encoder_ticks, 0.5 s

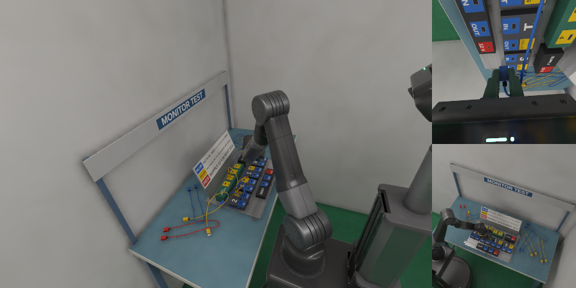R joints 43 39 103 -61 28 99, 371 -457 166, -1 -54 -84, 100 1 -2, 15. Torso joints 509. Base. Camera 67 501 920, 44 -73 -52, -89 -45 -13
2536,2492,3224,1352,2364,3180,15,509,0,0,2048

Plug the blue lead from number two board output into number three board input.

2634,2619,3155,875,2369,3562,0,509,0,0,2048
